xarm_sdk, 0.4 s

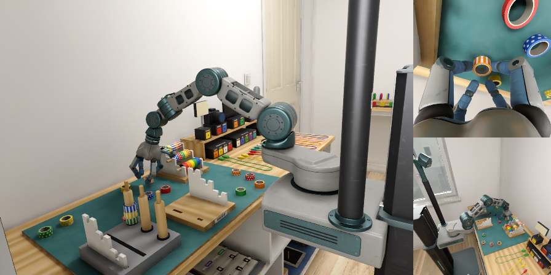R 761 88 839, 30 17 -94, 23 94 24, 41, tips 0 -37 157, 36 0 157, 0 23 153, -24 0 154. Base. Camera -181 799 1294, 61 -75 -26, -78 -62 -7
arm.set_servo_cartesian([761.5, 88.1, 839.3, 165.6, 14.1, 162.5])
arm.set_gripper_position(215)
arm.move_thumb(0.0, -36.8, 156.6)
arm.move_index(36.1, 0.0, 156.8)
arm.move_middle(0.0, 22.7, 153.3)
arm.move_ring(-23.6, 0.0, 153.7)
base.move(0.0, 0.0, 0.0)

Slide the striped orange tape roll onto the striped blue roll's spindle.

arm.set_servo_cartesian([716.2, 140.3, 894.8, 165.6, 13.8, 161.3])
arm.set_gripper_position(135)
arm.move_thumb(0.0, -30.4, 154.9)
arm.move_index(26.2, 0.0, 153.3)
arm.move_middle(0.0, 22.1, 153.0)
arm.move_ring(-23.1, 0.0, 153.7)
base.move(-0.1, 0.0, 0.0)
